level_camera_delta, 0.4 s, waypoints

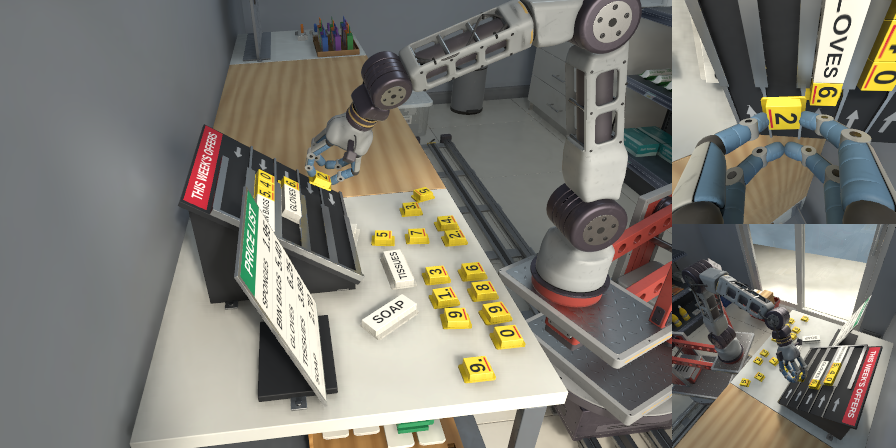R -44 484 955, -49 82 29, -87 -48 -9, 31, tips 18 -23 146, 18 24 146, -18 7 142, -18 -8 142. Base. Camera 629, -2 55 84, 100 4 0

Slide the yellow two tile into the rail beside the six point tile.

R440493531499500512486t500512496i500483495m500500499r500501499 B500500500
